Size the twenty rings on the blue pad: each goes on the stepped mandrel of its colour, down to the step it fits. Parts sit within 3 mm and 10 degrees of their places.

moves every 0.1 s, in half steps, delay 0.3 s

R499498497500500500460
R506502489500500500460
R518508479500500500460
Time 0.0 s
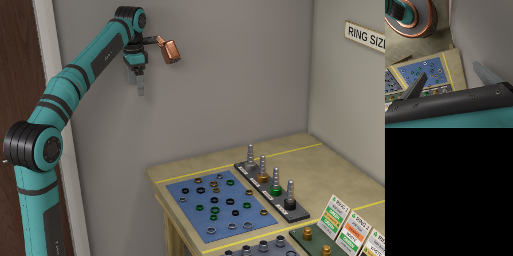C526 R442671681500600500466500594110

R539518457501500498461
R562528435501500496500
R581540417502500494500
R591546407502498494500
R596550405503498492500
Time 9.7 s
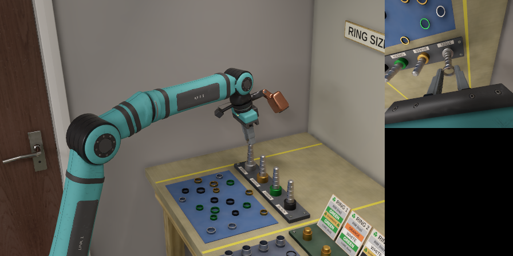C526 R537726683519598508463500593028

R499572498
R499564498
R499554498
R499538498
R499524498
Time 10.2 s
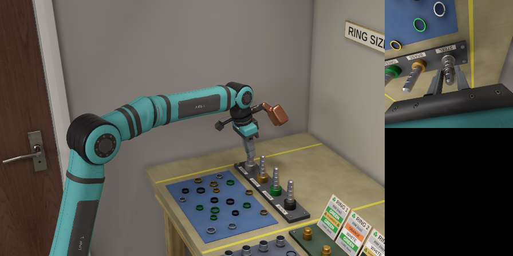C526 R537740683519598508463500593028

R499514498
hold
hold
hold
hold
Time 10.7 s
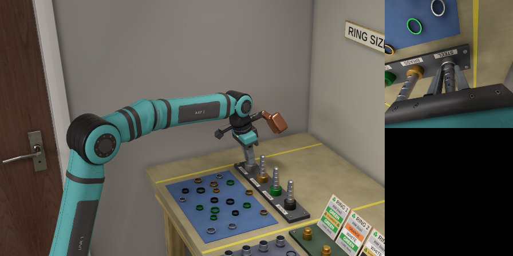C526 R536745683520598508463500593028

R500498498500500500510
R500498498500500500508
hold
hold
R489496493
R474494487
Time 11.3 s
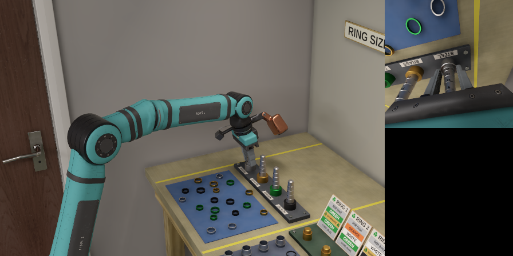C526 R537746683519598508463500593036

R450490471
R423486447
R409486419
R411488395
R426490378
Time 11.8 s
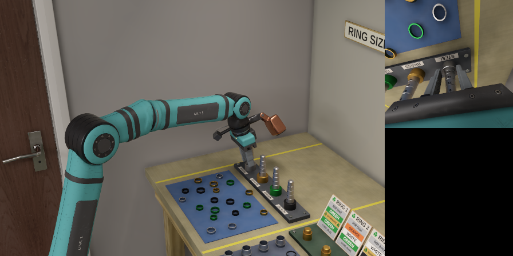C526 R532745681519598508463500593036

R439494367
R447496361
R453498358
R458500357
R462502358
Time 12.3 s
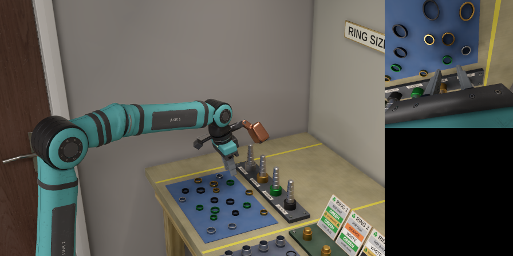C526 R516744658520598508463500593036

R462504356
R465506355
R465508355
R466512357
R467514364
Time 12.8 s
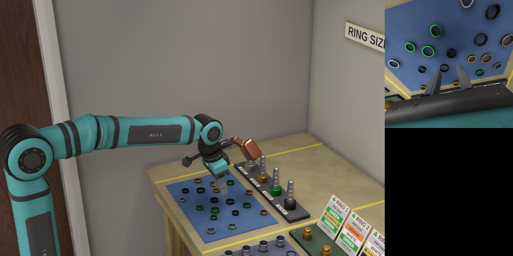C526 R508744629519598508463499593036

R470516377
R474516398
R479514427
R487510455
hold
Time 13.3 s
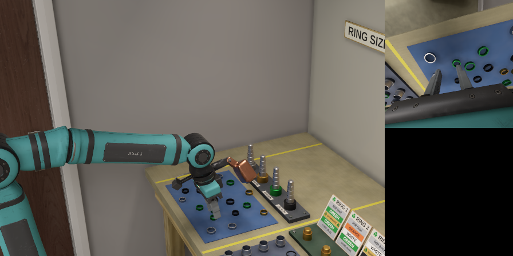C526 R501748600519598509463499593036

R496500493
hold
hold
hold
hold
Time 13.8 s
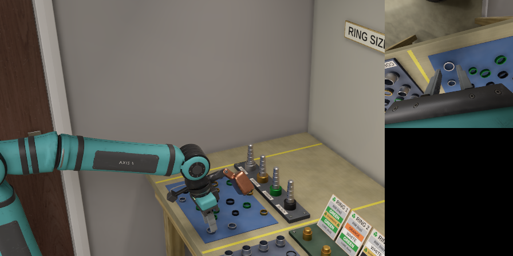C526 R499749594519598508463500593036

R500498502
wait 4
R498510500
R498520500
R498528500
R498524500
hold
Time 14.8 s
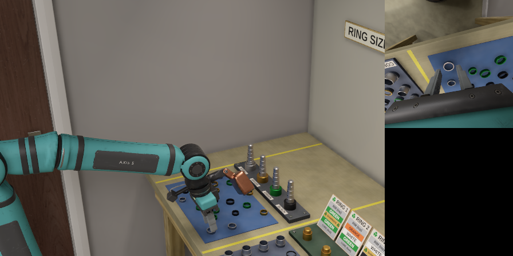C526 R499750594519598508463500593036

hold
hold
hold
R498498500500500500483
hold
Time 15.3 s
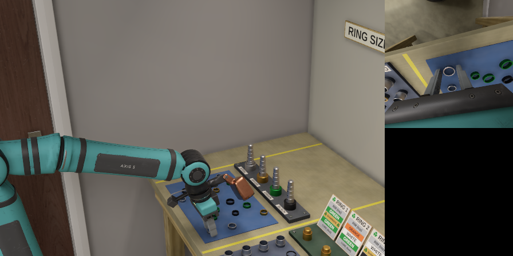C526 R499754594519598508463500593036

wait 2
R498490500
R500476502
R506454518500500500490
R518436544
R531428574
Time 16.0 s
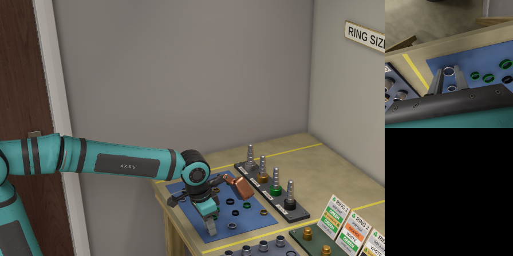C526 R499753594519598508463500593026

R541430597
R546436611
R546442617
R548450620
R547456622
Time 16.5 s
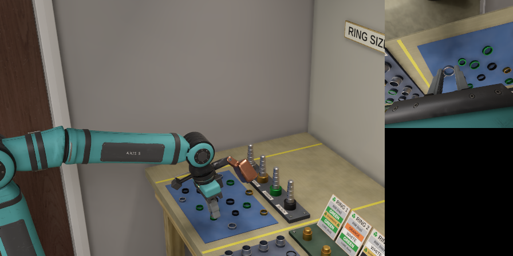C526 R505741606519598507463500593026

R549460622
R551462623
R551466623
R550470625
R551472625
